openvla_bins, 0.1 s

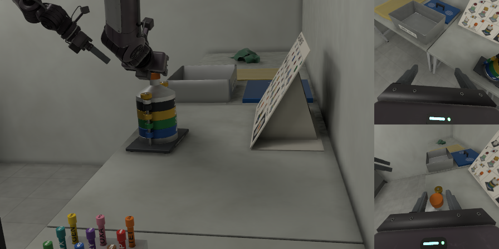R -90 -150 1260, 19 13 97, 97 11 -21, 46. L -287 -229 1544, 71 56 43, 34 26 -90, 95. Base. Camera 438, -5 -95 -30

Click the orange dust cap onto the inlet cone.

127 125 124 128 128 128 108 128 128 128 128 128 128 219 128 128 128
